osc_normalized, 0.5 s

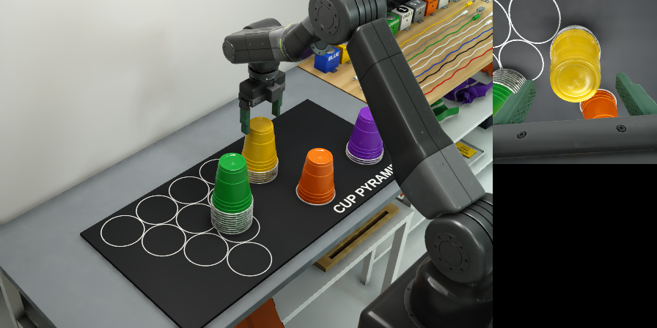R 685 -150 177, 0 0 -100, 0 -100 0, 95. Base. Camera -198 806 1143, 53 -55 -65, -70 -71 2

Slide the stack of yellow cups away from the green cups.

[0.006, -0.004, -0.440, -0.003, -0.001, 0.000, -0.59, 0.000, 0.000, 0.000]
